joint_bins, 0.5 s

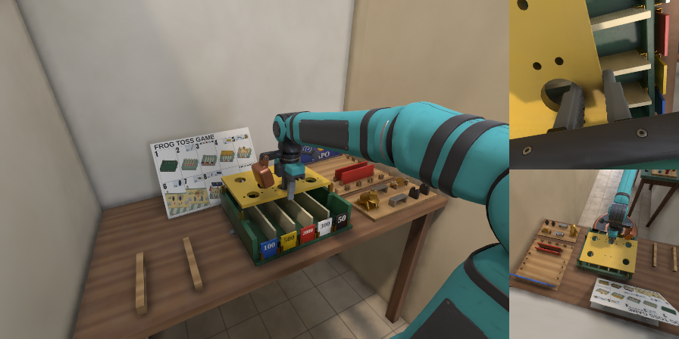R joints 5 -15 117 1 79 -94, 494 -30 939, 0 2 -100, -100 2 0, 21. Base. Camera -72 333 1354, 83 -36 -43, -43 -90 -6

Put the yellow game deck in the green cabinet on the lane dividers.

130 128 129 129 125 126 0 128 128 128
